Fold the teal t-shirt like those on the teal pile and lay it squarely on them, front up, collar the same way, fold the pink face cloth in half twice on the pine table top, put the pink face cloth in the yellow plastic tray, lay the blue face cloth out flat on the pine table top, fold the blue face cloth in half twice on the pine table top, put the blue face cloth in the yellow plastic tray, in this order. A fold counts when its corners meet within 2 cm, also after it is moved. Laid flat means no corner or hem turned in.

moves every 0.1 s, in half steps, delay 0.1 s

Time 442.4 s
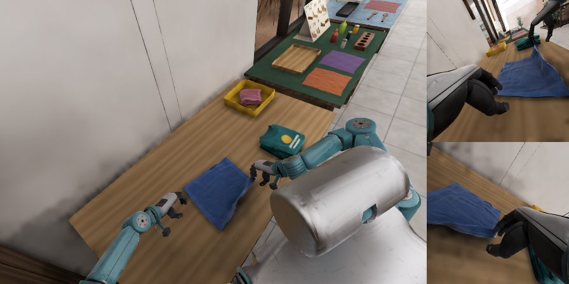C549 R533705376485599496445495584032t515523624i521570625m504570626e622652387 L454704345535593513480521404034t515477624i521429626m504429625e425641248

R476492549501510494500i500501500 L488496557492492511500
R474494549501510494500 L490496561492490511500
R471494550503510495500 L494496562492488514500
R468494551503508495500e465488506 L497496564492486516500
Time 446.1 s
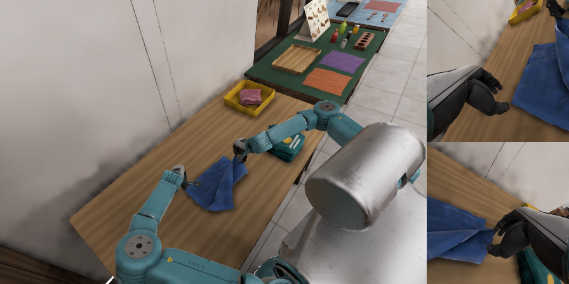C549 R517703404495600498459500591033t515523624i521571625m504571625e598648409 L454703372504600504522503403034t515477624i521429626m504429625e452628280

R502500494500506500500 B500486514
R502500494500506500500i500499500 B500487513
R503502497500506500500 L502500501 B501488513
R501502496 B501489512
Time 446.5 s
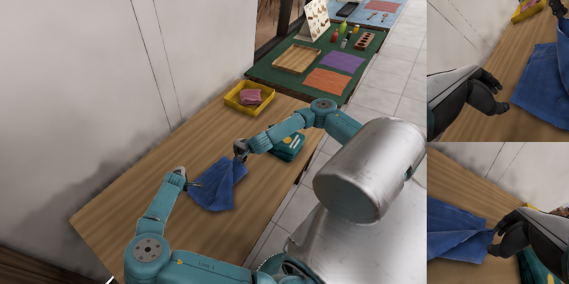C549 R517703404495600498459500591033t515523624i521571626m504571626e596649413 L455703371504600505527503404034t515477624i521429626m504429625e457628278

R501500496500504500500i500500499m500500499 B500490510
R503500497500504500500 B500491508
R503500497500504500500 B500492507
R500500497 B500494507
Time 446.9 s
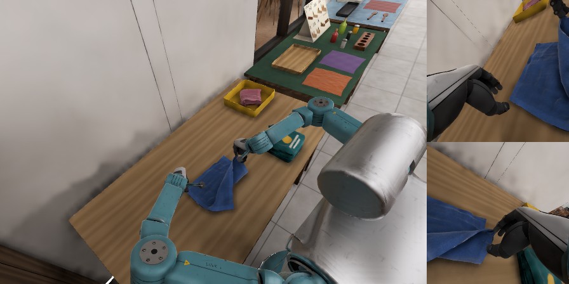C549 R517703404495600498459500591033t515523624i521571625m504571625e594649416 L456702369504600505529503404034t515477624i521429626m504429625e460628277

B500496505
B500497503
R500500500500502500500
Ri501500500
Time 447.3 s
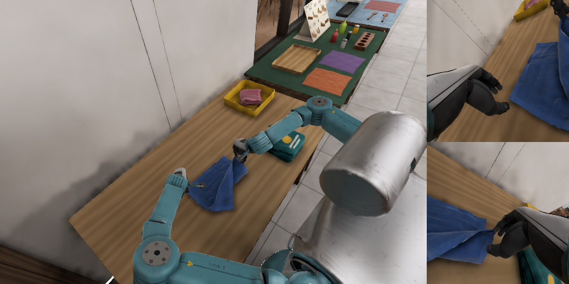C549 R517703404495600498459500591033t515523624i521571625m504571625e594649417 L456703369504600505531503405034t515477624i521429626m504429625e462628276

hold
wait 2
Ri499500500
hold
R501498499500498500500 L501500499t500497500i500504500m500502500
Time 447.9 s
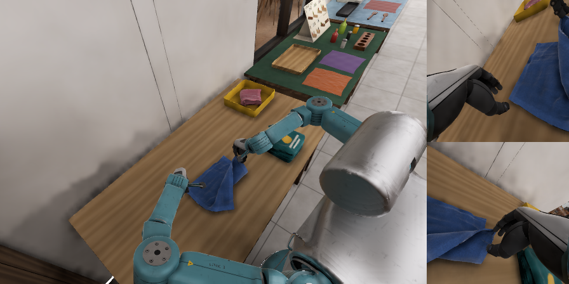C549 R517703404495600498460500592033t515523624i521571625m504571625e593649417 L456703369504600505531503405034t515477624i521429626m504429625e462628276

R514494488499492499500 L511498486501500501500t500492500i500509500m500508500
R527488481496486496500 L521498473501500504500t500496500i500504500m500503500
R532486475496482496500 L526496467t501492498i500505498m500503499
R532490475496482496500 L526498467500500503500t500499500i500503500m500502500
